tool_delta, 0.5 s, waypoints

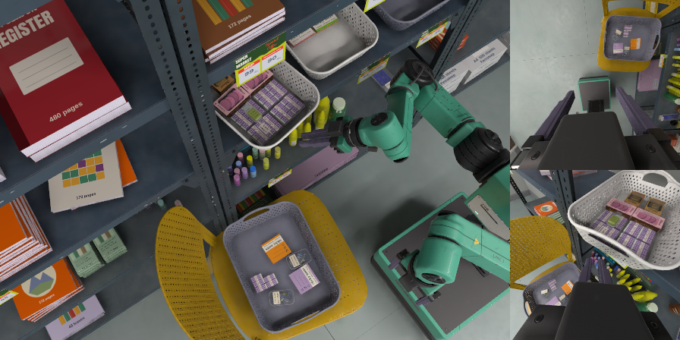R 92 1198 560, -74 64 20, 26 0 97, 12. L 293 1133 185, 0 100 0, -55 0 83, 80. Camera 2200, -3 93 37, 100 3 0

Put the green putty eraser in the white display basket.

R510509512500500500500 L500500500500500500500
